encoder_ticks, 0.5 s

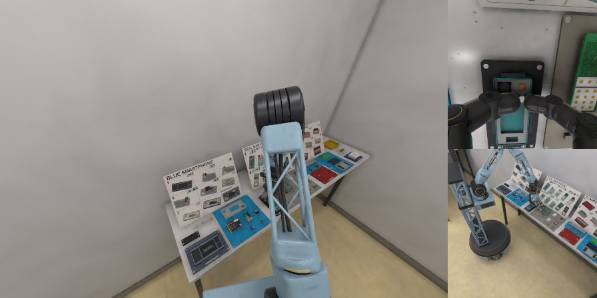R joints -2 35 -26 121 26 27 26, 586 -203 838, 3 -7 -100, 36 -93 7, 3, tips 0 -15 157, 30 120 160, 0 12 160, -30 119 162. Torso joints 464. Base. Camera 27 189 1634, 82 -13 -56, -16 -99 0
2028,2443,1756,3424,2343,2350,2344,3,0,-15,157,30,120,160,0,12,160,-30,119,162,464,0,0,2048

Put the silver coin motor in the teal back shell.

2028,2443,1756,3424,2343,2350,2344,6,0,-16,157,30,121,160,0,13,160,-30,120,161,465,0,0,2048
